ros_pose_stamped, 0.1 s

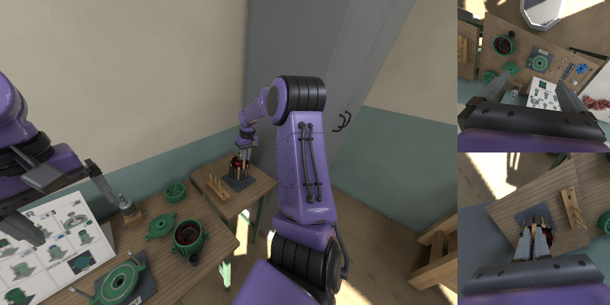R 416 -585 210, 0 0 -100, 46 89 0, 11. L 424 -19 417, 0 0 -100, 0 100 0, 94. Base. Camera 105 -68 669, 51 -63 -58, -78 -63 0
right_pose: {position: {x: 0.4164, y: -0.5851, z: 0.2097}, orientation: {x: -0.235, y: -0.972, z: 0.001, w: 0.002}}
right_gripper: {position: 0.0108}
left_pose: {position: {x: 0.4235, y: -0.0195, z: 0.4166}, orientation: {x: 0.000, y: 1.000, z: 0.000, w: 0.000}}
left_gripper: {position: 0.0940}
base: {forward: 0.0000, left: 0.0000, turn_left: 0.000}

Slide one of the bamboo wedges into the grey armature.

right_pose: {position: {x: 0.4165, y: -0.5853, z: 0.1833}, orientation: {x: -0.234, y: -0.972, z: 0.001, w: 0.002}}
right_gripper: {position: 0.0000}
left_pose: {position: {x: 0.4235, y: -0.0193, z: 0.4166}, orientation: {x: 0.000, y: 1.000, z: 0.000, w: 0.000}}
